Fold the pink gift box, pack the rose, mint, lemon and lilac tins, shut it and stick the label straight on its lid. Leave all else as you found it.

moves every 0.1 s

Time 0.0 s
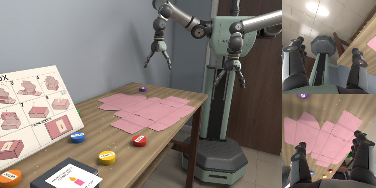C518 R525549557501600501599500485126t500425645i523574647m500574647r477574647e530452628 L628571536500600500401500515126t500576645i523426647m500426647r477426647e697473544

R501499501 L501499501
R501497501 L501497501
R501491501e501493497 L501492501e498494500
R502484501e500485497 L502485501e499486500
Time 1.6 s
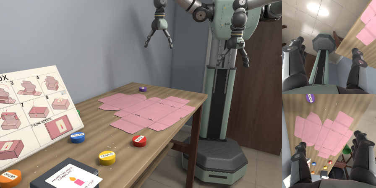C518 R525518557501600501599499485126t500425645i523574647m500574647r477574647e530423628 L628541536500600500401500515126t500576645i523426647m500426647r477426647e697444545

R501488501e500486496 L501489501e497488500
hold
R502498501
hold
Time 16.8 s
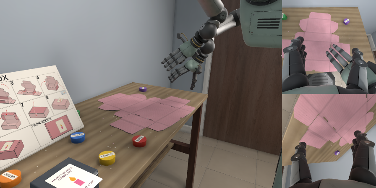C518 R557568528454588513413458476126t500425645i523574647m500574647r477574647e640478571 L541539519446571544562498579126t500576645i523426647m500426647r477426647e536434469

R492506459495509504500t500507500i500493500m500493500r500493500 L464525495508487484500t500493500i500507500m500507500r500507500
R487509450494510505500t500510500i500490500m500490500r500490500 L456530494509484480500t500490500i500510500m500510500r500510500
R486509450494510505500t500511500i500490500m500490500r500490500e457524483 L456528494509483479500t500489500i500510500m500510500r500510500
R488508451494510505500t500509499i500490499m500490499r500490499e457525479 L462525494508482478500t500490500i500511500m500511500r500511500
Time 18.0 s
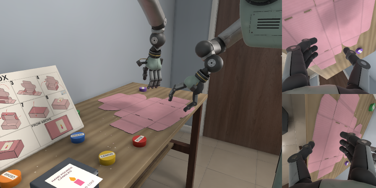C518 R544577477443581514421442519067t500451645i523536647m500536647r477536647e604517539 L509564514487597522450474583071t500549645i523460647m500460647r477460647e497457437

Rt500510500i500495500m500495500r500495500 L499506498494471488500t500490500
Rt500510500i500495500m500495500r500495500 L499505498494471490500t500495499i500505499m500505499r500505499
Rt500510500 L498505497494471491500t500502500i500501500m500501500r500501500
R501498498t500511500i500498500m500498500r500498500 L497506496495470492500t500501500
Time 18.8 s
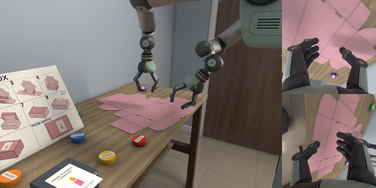C518 R544577477443581514421441519045t500466645i523529647m500529647r477529647e605517539 L505571512500600503401499515056t500539645i523464646m500464646r477464646e500468443

L486516494498469499500
L484517494499468499500
L485517494499470500500
L490510496499482500500
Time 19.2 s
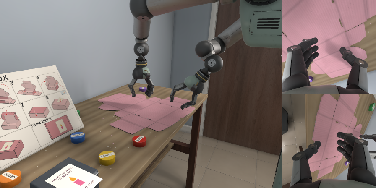C518 R544577477443581514421442519045t500468645i523530646m500530647r477530646e604517539 L498579509500600500406500466060t500540645i523462647m500462647r477462647e501476443

L497503498500494500500
hold
hold
hold
hold
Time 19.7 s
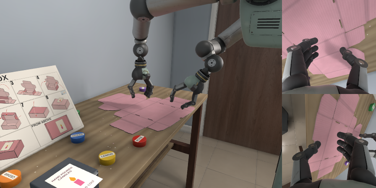C518 R544577477443581514421442519045t500468645i523530646m500530646r477530646e604517539 L497579509500600500407500464060t500540645i523462647m500462647r477462647e501477442

R502498500 L501499500
hold
hold
hold
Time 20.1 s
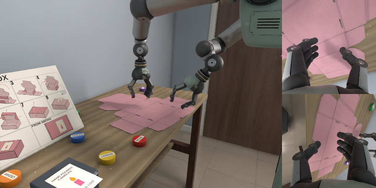C518 R544577478443581514421442519045t500468645i523530646m500530646r477530646e605517539 L497579509500600500407500464060t500540645i523462647m500462647r477462647e501477443

R498512493 L501513498
R494526488500501500500 L500528497
R492530489e467470499 L500534496
R494528490e472477495 L499530497
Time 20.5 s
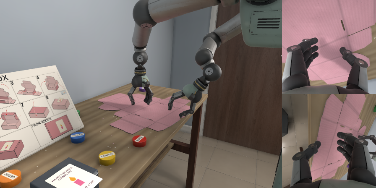C518 R542586474444581515421442520045t500468645i523530646m500530646r477530646e597510540 L497589509501600500407500464060t500540645i523462647m500462647r477462647e504482444

R497522494500500501500e483486496 L500524497
R500515497e492493499 L502516499
R501506500e496495501 L502508500
R501501500
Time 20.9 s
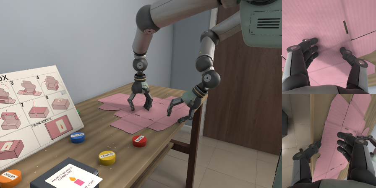C518 R541594472443581515422441520043t500469644i523530646m500530646r477530646e593507538 L497597508500600500407500464060t500540645i523462647m500462647r477462647e506487445

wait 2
Rt500498501
L501501499
L501504499
Rt500497501 L501507499
L501510499
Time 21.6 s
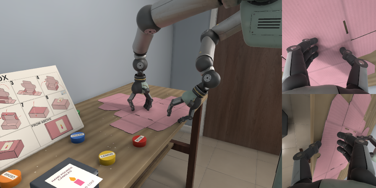C518 R541593472443581515422441520043t500470645i523530646m500530646r477530646e592506538 L497597508500600500407500464060t500539645i523462647m500462647r477462647e507488446

L501513499
L501515498t500501500
Rt500497500
L501515498t500500501
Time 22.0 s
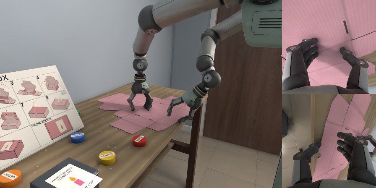C518 R541593472443581515422441520043t500469645i523530646m500530646r477530646e592506538 L497597508500600500407500464060t500540644i523462646m500462646r477462646e507488446

Rt500496500
hold
R499500501t500496501
R493501506 L501517498
R487501511t500496501 Lt500500502
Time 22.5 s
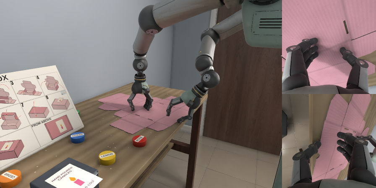C518 R540593473443581515422441520044t500469645i523530646m500530646r477530646e592505538 L497597508500600500407500464060t500540644i523462646m500462646r477462646e508488446

R487501512500499500500 Li500500501
R490501510500500500500
L501518498
R494504508t500502501 Lm500499501
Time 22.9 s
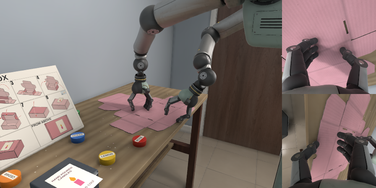C518 R538593474444582513421443521049t500463645i523530646m500530646r477530646e592504540 L497597509499600500407499464060t500540645i523462646m500462646r477462646e508488447

R494504508t500503501 Lr500499501
Rt500504501
R492502509501500501500t500505500 Li500499501
R492501510500500499500t500506500 Li500499502
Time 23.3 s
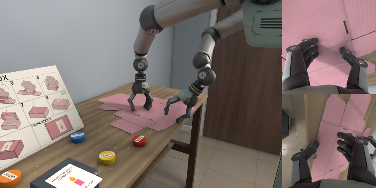C518 R538593474445583512420444522049t500463645i523530646m500530646r477530646e593504540 L497597509499600500407499464060t500540645i523462646m500462646r477462646e508488447

R491498510499500498500t500507500
R492496509498499497500t500509500 Lm500499502r500499501
R491492509497499496500t500511499
R490490509497500495500t500513498
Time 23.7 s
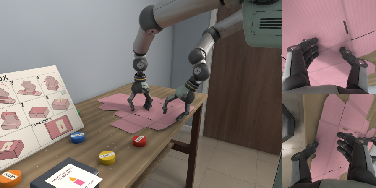C518 R537591476452587506416452525052t500460646i523530646m500530646r477530646e594503543 L497597509500600500407500463060t500540645i523462647m500462647r477462647e508488447

R489490510496500493500t500515498 Lm500499501
R488490511495500493500t500517497
R488489511494500493500t500518497
R487488512494500492500t500520496 Lr500498500
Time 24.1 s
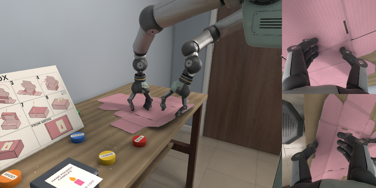C518 R535587477462592498411464528051t500461646i523530646m500530646r477530646e595501545 L497597509500600500407500463060t500540645i523462647m500462647r477463647e508488447

R485488513494500491500t500521496 Li500498501
R484489513493500491500t500521496 Lm500498500
R484491514493500491500t500522495
R484492513493500491500t500521495 L502519497
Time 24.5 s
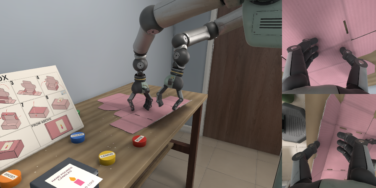C518 R531582481479597485407484532046t500466645i523530646m500530646r477530646e594497546 L497597509500600500407500463060t500540645i523462647m500462647r477462647e508488447

R483493513493500491500t500521495 Lt500500501
R484495512493500491500 Lt500500501
R488498509495500494500 Lt500500501
Rt500495501 Lt500501500i500498501m500498501
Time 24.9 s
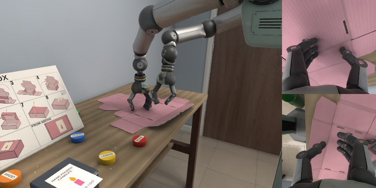C518 R527580484490597476406498533029t500484641i523530646m500530646r477530646e590494545 L497597509500600500407500463060t500539645i523462647m500462646r477461646e508488447

Rt500487503 Lt500501500i500498501m500498501
Rt500485504 L502518497t500501500
R500500500501500500500 L502517497500501500500
R506500495507498501500
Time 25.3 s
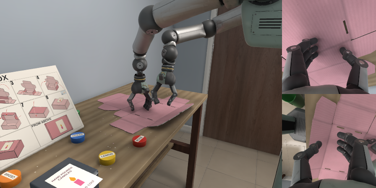C518 R527580484490597478406497533042t500470645i523530646m500530646r477530646e590494545 L497597509500600500407500463060t500539644i523462646m500462646r477461646e508488447

R514501489514496502500 L502518497
R517501485517495503500e478487483
R517502485518495504500e472479479 Lt500501501
R515504489514497508500e481486485
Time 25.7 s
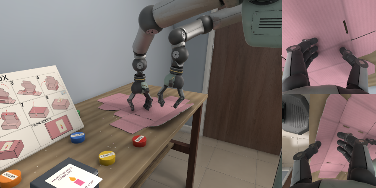C518 R535581478484599502404484523044t500469645i523530646m500530646r477530646e582489538 L497597509500600500407500463060t500539644i523462646m500462646r477461646e508488447

R514507491509499513500
R513509493505500516500 Lr500500501
R513510493504500518500 Lt500501502
R511511494504500518500e514525502
